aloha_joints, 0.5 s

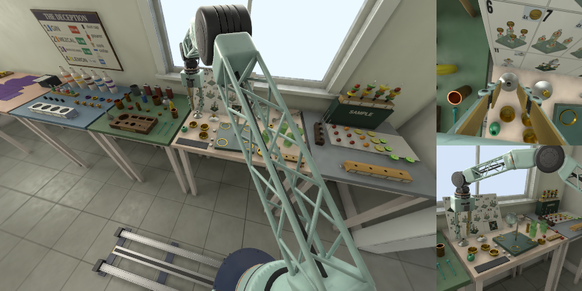R joints -35 58 56 0 66 35, 866 591 77, 0 0 -100, 0 -100 0, 48. Torso joints 32. Base. Camera 56 229 660, 64 16 -75, 25 -97 0
[-0.616, 1.017, 0.970, -0.003, 1.158, 0.612, 0.27, 0.032, 0.000, 0.000, 0.000]

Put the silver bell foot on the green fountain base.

[-0.616, 1.043, 0.972, -0.003, 1.131, 0.621, 0.11, 0.032, 0.000, 0.000, 0.000]
